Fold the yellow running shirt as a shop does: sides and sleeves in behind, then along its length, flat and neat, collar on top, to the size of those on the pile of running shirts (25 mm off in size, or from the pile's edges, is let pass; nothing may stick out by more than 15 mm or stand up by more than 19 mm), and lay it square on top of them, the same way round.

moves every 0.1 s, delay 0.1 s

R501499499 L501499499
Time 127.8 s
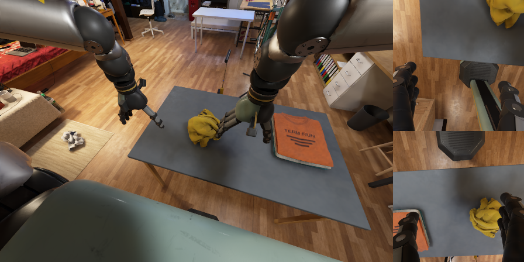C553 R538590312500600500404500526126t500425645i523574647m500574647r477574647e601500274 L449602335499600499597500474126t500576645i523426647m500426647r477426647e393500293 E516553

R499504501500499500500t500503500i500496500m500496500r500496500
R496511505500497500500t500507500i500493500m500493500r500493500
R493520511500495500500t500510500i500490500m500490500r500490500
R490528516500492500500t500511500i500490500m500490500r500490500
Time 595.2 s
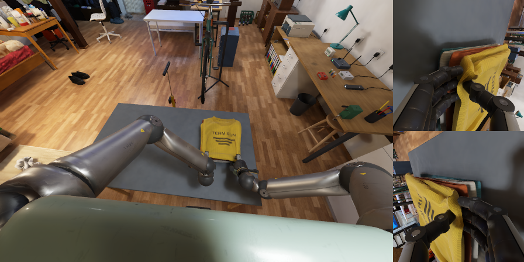C555 R562700332507569572494572431013t500485644i523513646m500515647r477514646e619599274 L515701334506570572507428569012t500517643i523490646m500488646r477492646e460594313 E505555

Rt500484501i500515501m500514500r500515500 Lt500514501i500484500m500484500r500480500
Rt500492500i500508500m500506500r500508500 Lt500507500m500491500r500489500
Rt500498500r500503500 Lm500496500r500497500
Li500498500m500499500
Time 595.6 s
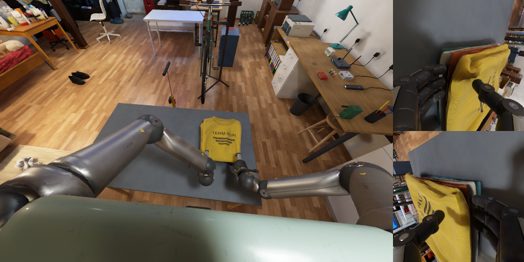C555 R562700332506569572494572431046t500467645i523531647m500531647r477530647e619599274 L515701334506570572506428569044t500532645i523471646m500470647r477469646e460594313 E505555

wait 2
R499499498 L499500498
R499499497 L499500497
R499499496 L499499496
R499499496e501504494 L499499496
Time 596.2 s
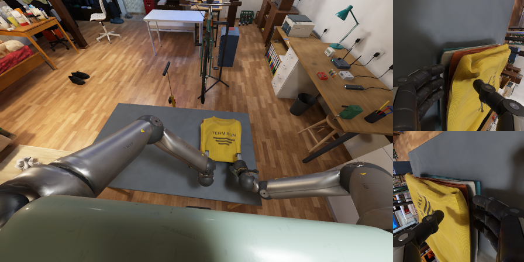C555 R562700331506569572494572431046t500467645i523531647m500531647r477531647e619599274 L515701334506570572506428569046t500533645i523469646m500469647r477469646e460595313 E505555

R498499496e502505491 L499499496
R499499496e501504493 L499499496
R499499496 L498499496
R499499497 L498499496
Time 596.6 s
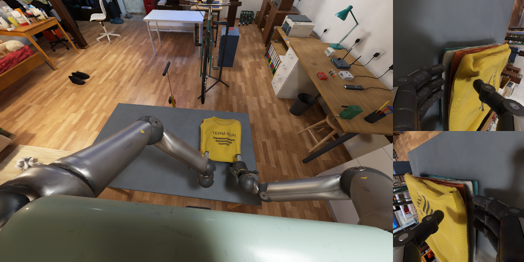C555 R562700330506569572494572431046t500467645i523531647m500531647r477531647e620601271 L515701333506570572506428569046t500533645i523469646m500469647r477469646e460595313 E505555

R499498495499500500500 L499498495
R499497493 L499497493499500500500
R499495490498500500500 L498495490498500500500
R497493488497500500500 L497493489497500500500
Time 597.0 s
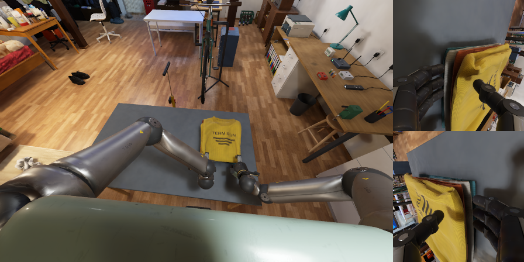C555 R562700328506570571494571430046t500467645i523531647m500531647r477531647e620600271 L515700330506570571507429570046t500533645i523469646m500469647r477469646e459596313 E505555

R497490490497500500500 L497491489496500500500
R498489491496500500500 L499490491496500500500
R499488492496500500500 L499489492496500500500
R499488492496500501500 L499488492496500501500
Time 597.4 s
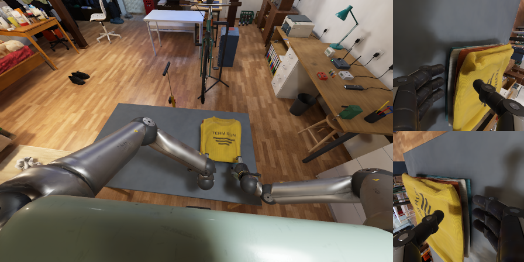C555 R562696323506574567493567426046t500467645i523531647m500531647r477531647e623598269 L514697326506575566507433574046t500533645i523469646m500469647r477469646e455597313 E505555

R498488493496500501500 L498487493496500501500
R498487494496500500500 L499487494496500500500
R498486495495500500500 L499487496496500500500
R499486497495500500500 L499486498496500500500
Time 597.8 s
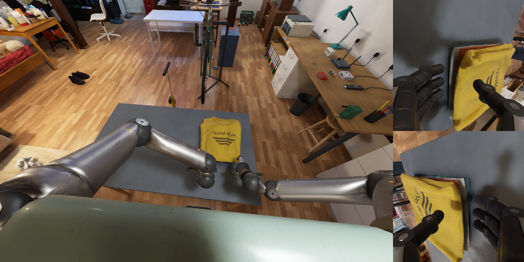C555 R561691321506578562493562422046t500467645i523531647m500531647r477531647e627594267 L514691324506579561507438578046t500533645i523469646m500469647r477469646e450598313 E505555

R498486499495500501500 L499486499496500501500
R498486500496500501500 L499486500496500501500
R500486500496500500500 L499486500496499500500
R499486500496500500500 L499486501496499500500
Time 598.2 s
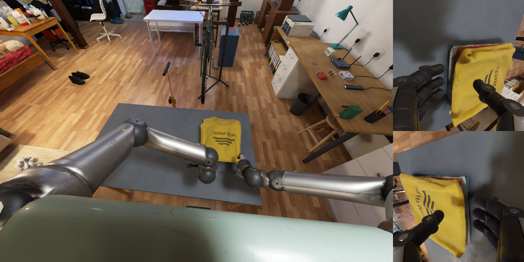C555 R561685321505582557492557418046t500467645i523531647m500531647r477531647e631591263 L514685323505583556508444582046t500533645i523469646m500469647r477469646e447599313 E505555

R499487500495500500500 L499486501496500501500e501492505
R499487500495500500500 L499486501496500501500e504488507
R500489500496500500500 L499489500497500500500e504487507
R500493499 L499493500498500500500e503489506
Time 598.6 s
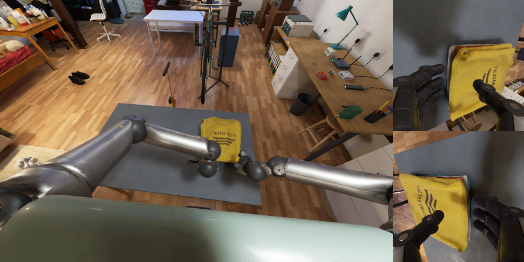C555 R561679321505586551492551415046t500467645i523531647m500531647r477531647e632590262 L514680324505586551508449586046t500533645i523469646m500469647r477469646e447596315 E505555

R500497499 L499496499
hold
hold
hold
hold
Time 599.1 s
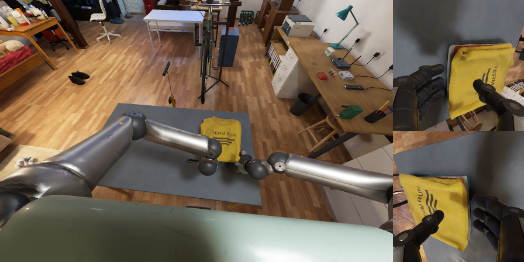C555 R562678321505586550492550414046t500467645i523531647m500531647r477531647e632590262 L514679324505587550508450586046t500533645i523469646m500469647r477469646e447593316 E505555

hold
hold
L499500499
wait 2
R503498499498500500500t500501500i500499500m500499500r500499500 L494498500499500500500m500501500e496494503
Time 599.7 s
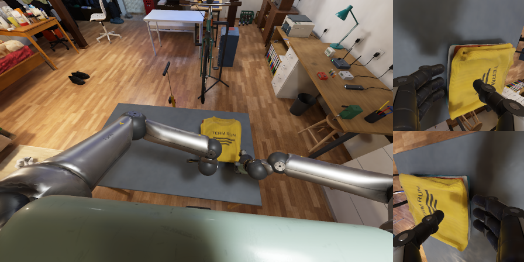C555 R562678321505586550492550414046t500467645i523531647m500531647r477531647e632590262 L514679324505587550508450586046t500533645i523469646m500469647r477469646e447593316 E505555

R508498499497500500500t500505500i500496500m500495500r500496500 L487497502497500500500t500497500i500504500m500504500r500504500e490487506
R514498500496500500500i500495500r500495500 L480497504496500501500t500496500i500505500m500505500e483482509
R518497500494500501500t500506500i500495500m500494500r500495500 L475497503494500501500m500505500r500505500e479478510
R520496500494500501500t500506500i500495500m500495500r500495500 L474497504494500500500t500496500i500505500m500505500r500505500e476476509
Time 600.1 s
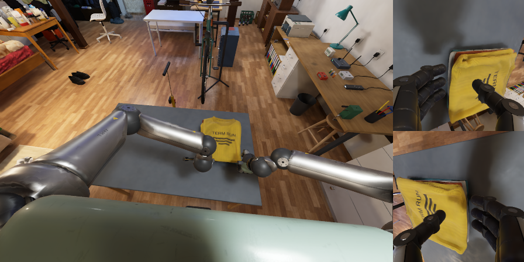C555 R566678321504589545492546411039t500470645i523528647m500527647r477528647e633588262 L508678325504589546508454589040t500531645i523473646m500472647r477472646e443588318 E505555

R520497499494500500500t500504499i500498499m500498499r500498499 L474497504494500500500t500496500m500504500r500504500e473481505
R520497499494500500500t500510497i500495499m500495499r500495499 L473496504493500501500t500496500r500503500
R519497499493500501500t500501500i500499500m500499500r500499500 L473496504493500501500t500499500i500501500m500501500r500501500
R520497499493500501500t500506499i500497500m500497500r500497500 L473497504494500501500t500493498i500504499m500504499r500503499
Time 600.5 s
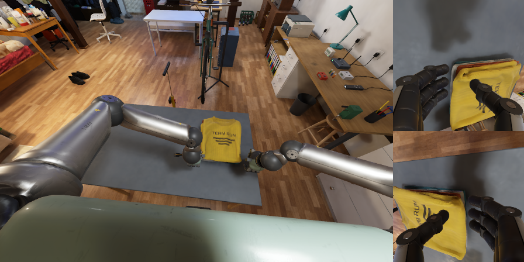C555 R576677321503593537492537407028t500477644i523523646m500523646r477523646e636583260 L497677327503593536508463593032t500527645i523476646m500477646r477476646e431580321 E505555

R520497500494500500500t500497501i500500501m500501500r500500501 L474497505494500500500t500498500i500501500m500501500r500501500
R519497500494500500500m500501500 L474497504494500500500t500495499i500502500m500503500r500502500
R520497499494500500500 L473497504494500501500t500501501i500499501m500499501r500499501
R519496499494500500500 L473497504493500501500t500501501
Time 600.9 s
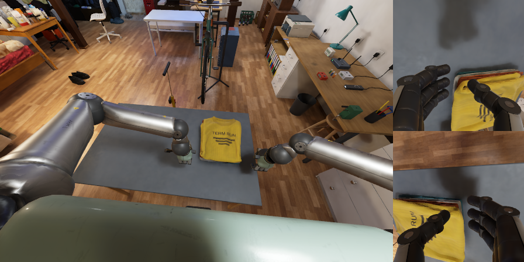C555 R585676321502596528491528404028t500477644i523523647m500523646r477523647e638579258 L485676329503596528508472596027t500523644i523478646m500479646r477478646e418576319 E505555

R520496500494500501500 L474497504493500501500m500498500
R520497500494500501500 L474497505494500500500
R519498499494500500500 L474497505494500500500
R515497499495500500500 L479498503495500501500
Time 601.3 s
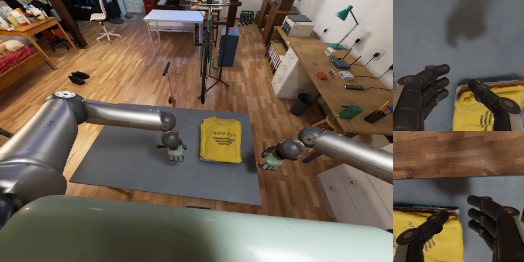C555 R594675321501598519491519402030t500476645i523523647m500523646r477523647e640576257 L474675331502598518508482598030t500525645i523477647m500477647r477477647e407573316 E505555

R511497500496500500500 L485498502497500501500
L492498501
R501499499 L497499499
hold
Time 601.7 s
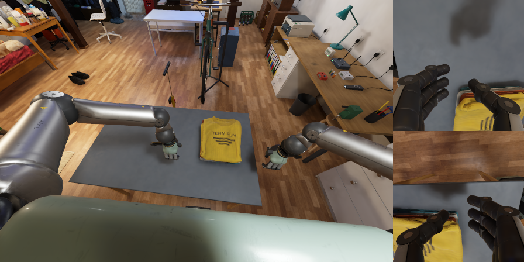C555 R598674321501599514491514401030t500476645i523523647m500523646r477523647e640575257 L469675332501599514509486599030t500525645i523477647m500477647r477477647e403571313 E505555

hold
hold
B506500500
B516501500
B528502500
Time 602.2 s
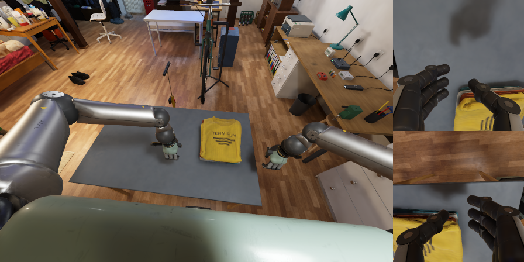C555 R598674322501599514491514401030t500476645i523523647m500523646r477523647e640575258 L469675332501599515509485599030t500525645i523477647m500477647r477477647e403571314 E505555

B537503500
B543503500
B547503500
B546503500
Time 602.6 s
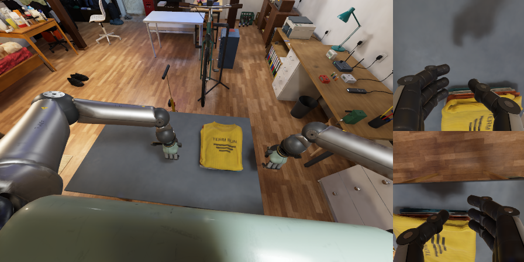C555 R598674322501599514491514401030t500476645i523523647m500523646r477523647e640575258 L469675333501599514509486599030t500525645i523477647m500477647r477477647e403571314 E505555

B543503500
B537503500
B529502500
B518501500
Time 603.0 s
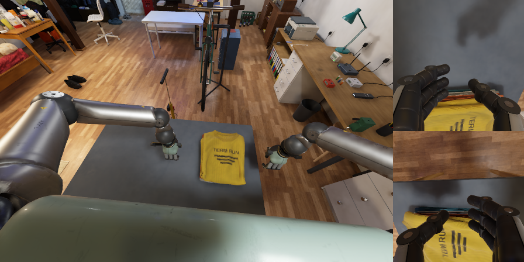C555 R598674321501599514491514401030t500476645i523523647m500523646r477523647e640575256 L469675331501599514509486599030t500525645i523477647m500477647r477477647e402571312 E505555

B508501500
hold
L499498497
hold
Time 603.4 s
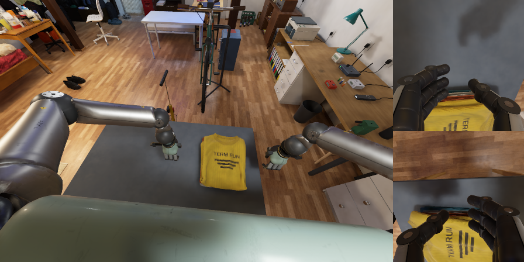C555 R598674320501599514491514401030t500476645i523523647m500523646r477523647e640575256 L469675331501599514509486599030t500525645i523477647m500477647r477477647e402571312 E505555

hold
hold
R499500501
hold
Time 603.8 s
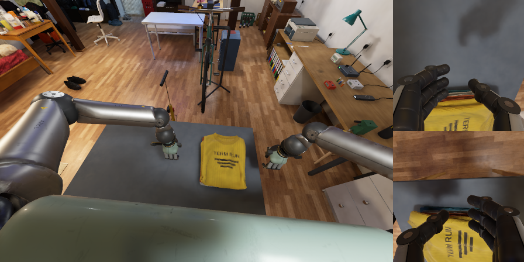C555 R598674321501599514491514401030t500476645i523523647m500523646r477523647e640575258 L469675332501599514509486599030t500525645i523477647m500477647r477477647e403571314 E505555

hold
hold
R494499498500503500500t500498500i500502499m500502500r500502499 L502499502500503500500t500502500i500498500m500498500r500498500
R487499499499507500500t500494500i500505499m500505500r500505499 L506500507499507500500t500505500i500494500m500495500r500495500
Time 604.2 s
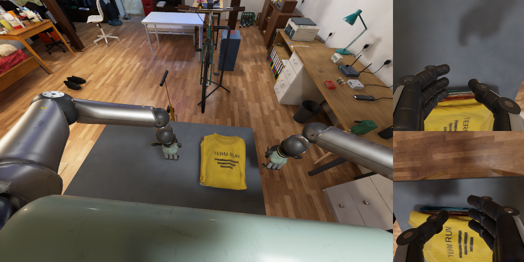C555 R598674321501599514491514401030t500476645i523523647m500523646r477523647e640575257 L469675332501599514509486599030t500525645i523477647m500477647r477477647e402571314 E505555

R480499498498511501500t500493500i500507500m500507500r500507500 L510500512498511501500t500507500i500493500m500493500r500493500
R476499497498514501500 L512500514498514502500
R474500496498514501500 L513500514498515501500m500497500
R474500495498515501500 L513500514498515501500
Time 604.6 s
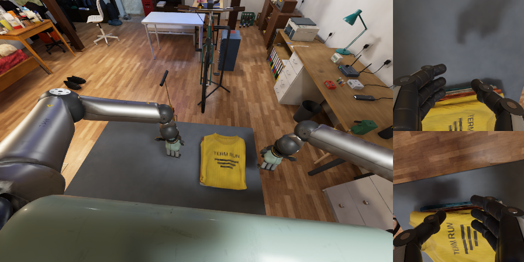C555 R589674320502599511473512404042t500469645i523529647m500529646r477529647e636579263 L474675337502599511527489596042t500531645i523471647m500471647r477471647e409570317 E505555

R474499495497515501500 L513499514498515501500
R474499496497515501500e487506521 L513499514498515501500
R474499497498515501500e487500523 L513499515498515501500
R473499497498515501500e487498524 L514500515498515501500
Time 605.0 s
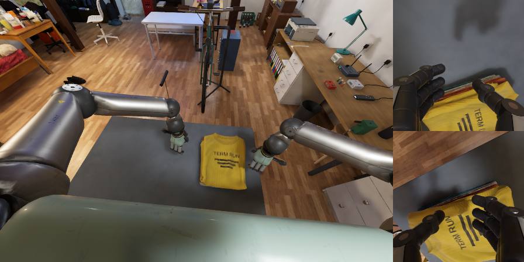C555 R580675319502600508454508411044t500469645i523530647m500530646r477530647e632582270 L479675343502600508546492589043t500532645i523470647m500470647r477470647e415569319 E505555

R473499496498515501500e486498523 L514500514498515501500
R474499496498515501500e485498522 L514499514498515501500
R474499496497515501500e485497522 L514499514499514501500
R474500496497515502500e484497522 L513501513499515502500
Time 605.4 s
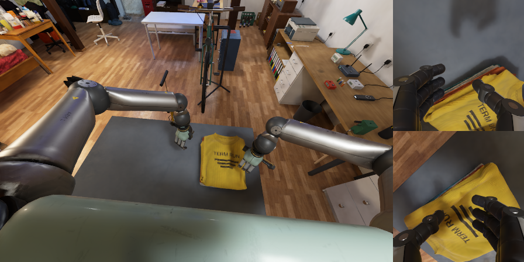C555 R568675317502600504435505424044t500468645i523530647m500530646r477530647e626581279 L485676350502600503565496576044t500532645i523470647m500470647r477470647e425568322 E505555

R474501497498515502500e483497521 L513502512498515502500
R474502498498515501500e482497521 L514502511498514501500
R472502498499514500500e479495523 L515502511499514500500
R469503498500514500500e476493525 L516504511500515500500
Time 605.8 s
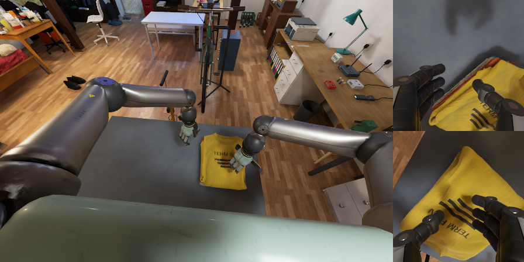C555 R557675316500600501419500441044t500468645i523530647m500530646r477530647e619579288 L492676356500600500580500559044t500532645i523470647m500470647r477470647e436567324 E505555

R469504498500514500500e474492525 L516505510501514500500
R469505499500514500500e473497522 L517506508501514500500
R470505499500514500500e474505516 L517506507500514500500
R470506499500514500500e475511512 L517506507500514500500
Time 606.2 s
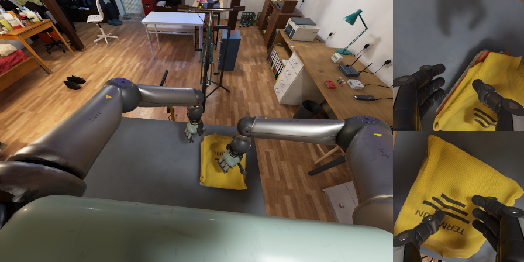C555 R544677316500600500409501460044t500468645i523530647m500530646r477530647e608577298 L499679361500600500592500540044t500532645i523470647m500470647r477470647e448568324 E505555

R470506499500514500500e474509512 L517506507501513500500
R470506499500514500500e472501515 L516507507501513500500
R470506499500513500500e471500514 L516507507500514500500
R470506499500513500500 L516507507500514500500
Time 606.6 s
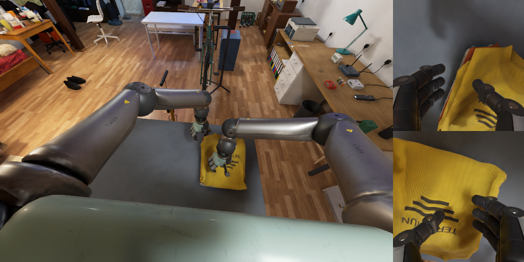C555 R530680316500600500402500481044t500468645i523530647m500530646r477530647e596580304 L507683365500600500598500520044t500532645i523470647m500470647r477470647e460570322 E505555

R470506499500514500500 L516506507501513500500
R471506499500513500500 L516506506501513500500
R476504499501511500500 L513505505500511500500
R483503499501508500500 L510503502500508500500
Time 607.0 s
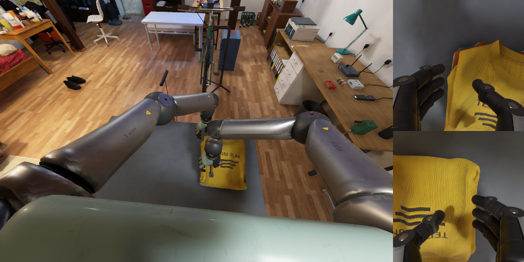C555 R518684316500600500400500501044t500468645i523530647m500530646r477530647e584584307 L514686369500600500600500499044t500532645i523470647m500470647r477470647e475575316 E505555

R491501500 L505499500
L500498499501501500500
hold
hold
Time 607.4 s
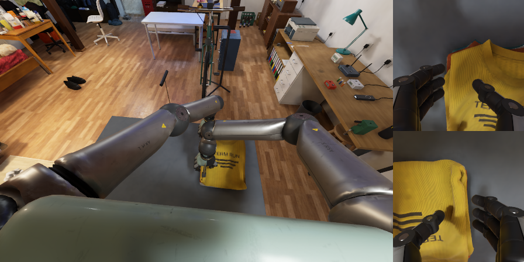C555 R513685316500600500400500508044t500468645i523530647m500530646r477530647e579585308 L517687370500600500600500492044t500532645i523470647m500470647r477470647e483580311 E505555

hold
hold
L498498496
L497498495
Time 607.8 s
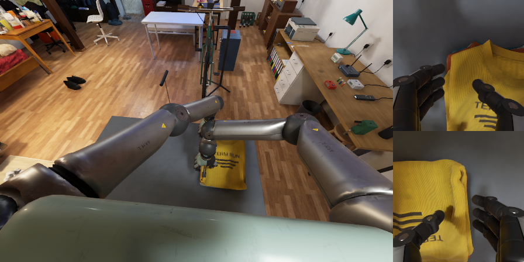C555 R513685316500600500400500508044t500468645i523530647m500530646r477530647e580585307 L517687370500600500600500492044t500532645i523470647m500470647r477470647e483580311 E505555

hold
L497498497
hold
hold
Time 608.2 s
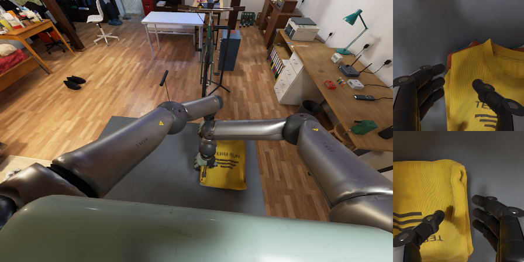C555 R513685316500600500400500508044t500468645i523530647m500530646r477530647e580585307 L517687370500600500600500492044t500532645i523470647m500470647r477470647e482579312 E505555

L498497497
hold
Re501501501 Le496501504
Re502503502 Le493501506
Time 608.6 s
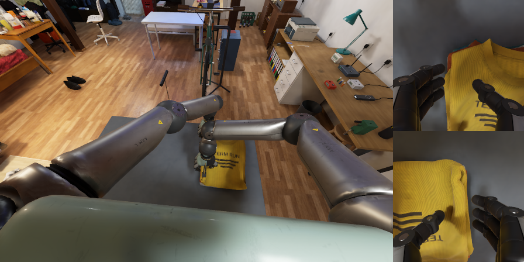C555 R513684316500600500400500508044t500468645i523530647m500530646r477530647e580585307 L517687370500600500600500492044t500532645i523470647m500470647r477470647e481578313 E505555

R500498499e502505502 Le492502507
Re502506502 Le493502506
Re502508502 L498498497e492504506
Re502508503 Le492505506
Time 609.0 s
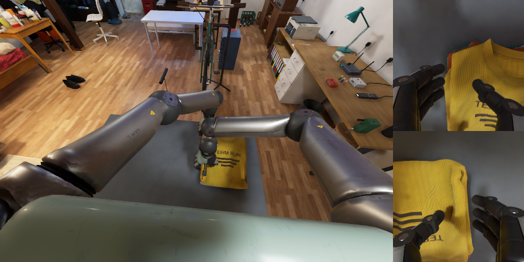C555 R513678316500600500400500508044t500468645i523530647m500530646r477530647e581581308 L517681370500600500600500492044t500532645i523470647m500470647r477470647e477572316 E505555

Re502508503 Le493506506
Re501509503 Le494506505
Re501510503 Le495507504
Re501509503 L499499498e496508503
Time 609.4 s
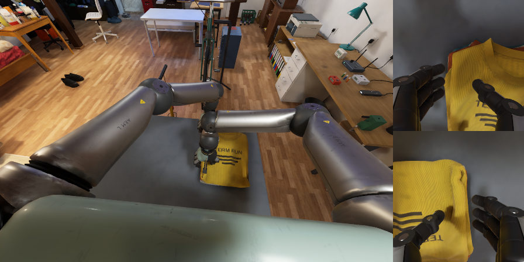C555 R513668316500600501400500508044t500468645i523530647m500530646r477530647e582576310 L517670370500600500600500492044t500532645i523470647m500470647r477470647e471563320 E505555

Re501509502 Le496508503
Re501509502 Le497508502
Re501508502 Le498508501
Re501506502 Le499508501
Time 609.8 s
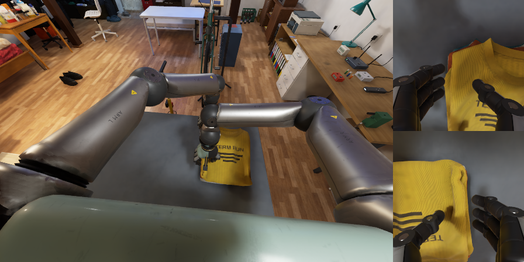C555 R513660316500600501400500508044t500468645i523530647m500530646r477530647e582572311 L517663370500600500600500492044t500532645i523470647m500470647r477470647e469558322 E505555

R499500499e500504502 L499500498e500507500
R500500499 Le502507500
hold
Re500500501 Le502504499
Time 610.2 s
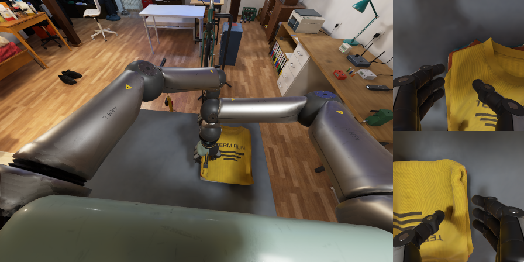C555 R513655316500600501400500508044t500468645i523530647m500530646r477530647e583568312 L517657370500600500600500492044t500532645i523470647m500470647r477470647e467555322 E505555

hold
hold
hold
hold
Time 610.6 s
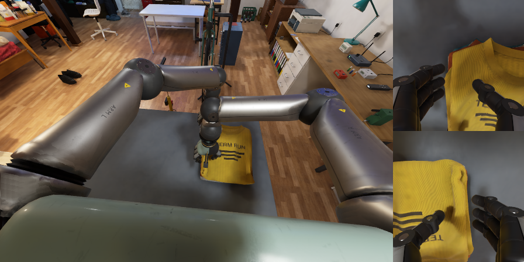C555 R513654316500600500400500508044t500468645i523530647m500530646r477530647e583567312 L517656370500600500600500492044t500532645i523470647m500470647r477470647e467554322 E505555

hold
R501502498e501497500 L499502499t500498500i500503500m500502500r500503500
R503504497e502495500 L498504499t500495500i500506500m500505500r500506500
R506506497e505496499 L498506500
R508507496e508499498 L498508501t500495500i500505500m500505500r500505500
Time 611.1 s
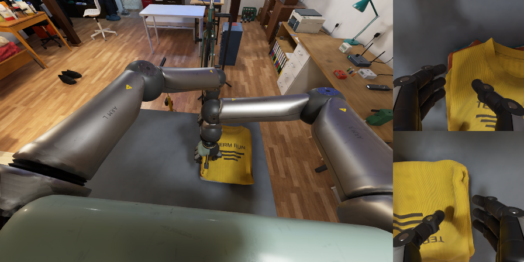C555 R514656315500600500400500508044t500468645i523530647m500530646r477530647e583566312 L517658370500600500600500492039t500530645i523473647m500473647r477473647e467555322 E505555

R508507495e509498498 L498509500t500498500i500502500m500501500r500501500
R508508495499501500500e507495499 L497509500t500492498i500505499m500504499r500504499
R508508496e506495499 L497509501t500498500i500501500m500502500r500501500
R508508496500500500500e507498498 L497509500t500494498i500503499m500503499r500504499
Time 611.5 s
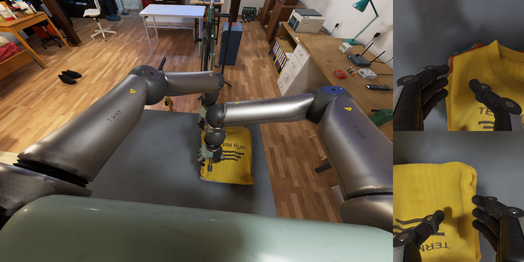C555 R518659314500600500400500509044t500468645i523530647m500530646r477530647e586565312 L516662371500600500600500492030t500525644i523478647m500476646r477477646e468558322 E505555

R507509496e504497499 L498509500t500501501i500499500m500500501r500499500
R505510496e501497500 L498510499r500499500
R503510497 L498510499
R501511498e500502500 L499510499
